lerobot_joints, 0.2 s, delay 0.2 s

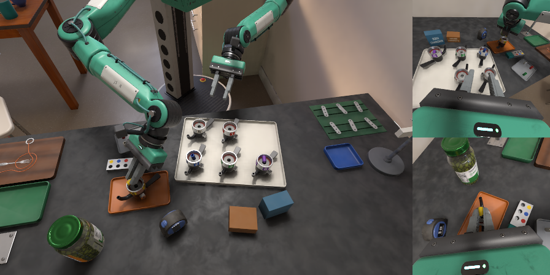R joints 50 70 -56 75 37 -88 -80, 553 -772 91, -5 -66 -75, -100 9 -1, 11. L joints 70 -13 -87 72 -136 34 30, 552 -399 149, 31 -81 -50, -93 -37 1, 34. Torso joints 582. Camera 902 -853 655, -41 46 -79, 74 67 0
{"right_j1.pos": 50.0, "right_j2.pos": 70.2, "right_j3.pos": -56.2, "right_j4.pos": 74.8, "right_j5.pos": 37.3, "right_j6.pos": -88.0, "right_j7.pos": -79.6, "right_grip.pos": 10, "left_j1.pos": 69.6, "left_j2.pos": -13.4, "left_j3.pos": -87.4, "left_j4.pos": 72.0, "left_j5.pos": -136.5, "left_j6.pos": 34.2, "left_j7.pos": 29.8, "left_grip.pos": 31, "t1.pos": 582.4}

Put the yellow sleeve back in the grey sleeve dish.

{"right_j1.pos": 47.9, "right_j2.pos": 75.0, "right_j3.pos": -51.3, "right_j4.pos": 77.2, "right_j5.pos": 54.4, "right_j6.pos": -88.1, "right_j7.pos": -83.0, "right_grip.pos": 0, "left_j1.pos": 69.6, "left_j2.pos": -13.4, "left_j3.pos": -87.4, "left_j4.pos": 72.0, "left_j5.pos": -136.5, "left_j6.pos": 34.2, "left_j7.pos": 29.8, "left_grip.pos": 31, "t1.pos": 582.4}
